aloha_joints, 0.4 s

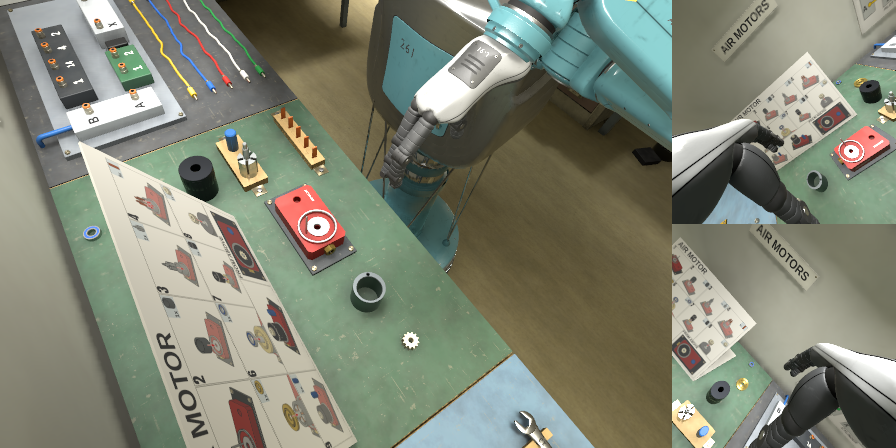R joints 132 31 -78 87 84 -98 55, 545 -147 366, 0 0 -100, 100 0 0, 96, tips 15 -12 123, 21 106 124, 4 106 125. L joints 124 60 -74 126 87 -97 65, 440 236 272, 0 0 -100, -100 0 0, 96, tips 15 12 123, 21 -106 124, 4 -106 125. Torso joints 240. Base. Camera 758 411 621, -39 -38 -84, -77 63 8
[2.167, 1.055, -1.292, 2.206, 1.519, -1.696, 1.132, 1.00, 0.015, 0.012, 0.123, 0.021, -0.106, 0.124, 0.004, -0.106, 0.125, 2.296, 0.541, -1.368, 1.519, 1.471, -1.714, 0.962, 1.00, 0.015, -0.012, 0.123, 0.021, 0.106, 0.124, 0.004, 0.106, 0.125, 0.240, 0.000, 0.000, 0.000]

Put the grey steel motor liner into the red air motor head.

[2.164, 1.057, -1.294, 2.203, 1.518, -1.694, 1.128, 1.00, 0.015, 0.012, 0.123, 0.021, -0.106, 0.124, 0.004, -0.106, 0.125, 2.295, 0.538, -1.369, 1.515, 1.470, -1.712, 0.961, 1.00, 0.015, -0.012, 0.123, 0.021, 0.106, 0.124, 0.004, 0.106, 0.125, 0.240, 0.015, -0.067, 0.225]
